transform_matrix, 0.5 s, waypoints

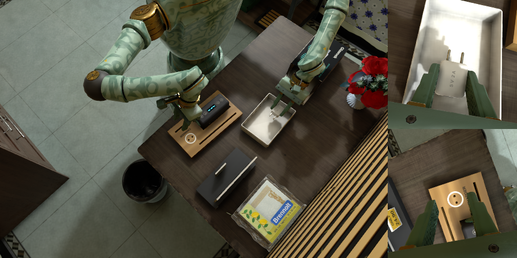R 472 -336 955, 1 -31 -95, -100 -4 0, 40. L 588 30 810, 14 -63 -77, -98 -22 0, 35. Base. Camera 850 -461 1857, -34 15 -93, 55 83 -6
right matrix: 0.034 -0.999 0.011 0.472 -0.949 -0.036 -0.314 -0.336 0.314 0.000 -0.949 0.955; gripper: 0.040
left matrix: 0.166 -0.977 0.137 0.588 -0.748 -0.215 -0.628 0.030 0.643 0.001 -0.766 0.810; gripper: 0.035
base: 0.000 0.000 0.000

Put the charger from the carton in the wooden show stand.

left matrix: -0.106 -0.993 -0.058 0.528 -0.873 0.121 -0.472 0.041 0.476 0.000 -0.880 0.908; gripper: 0.025
